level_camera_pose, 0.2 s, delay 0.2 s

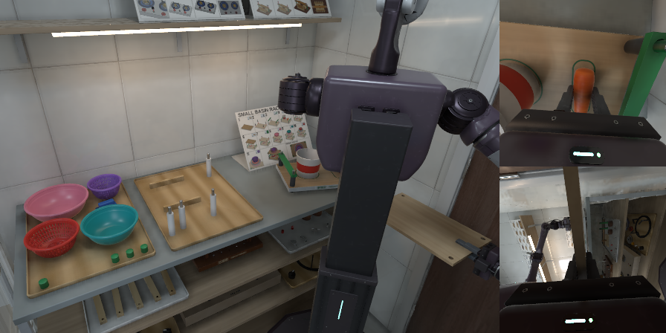R 752 780 896, -51 2 86, 1 100 -2, 12. L 437 759 1443, 0 100 0, 98 0 18, 33. Base. Camera 823, 1 48 88, 100 -2 0
R688695474449502586501600498012 L609690611500600500598500518033 B500500500

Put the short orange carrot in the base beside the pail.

R688695474449500586500600500000 L609692611500600500598500518000
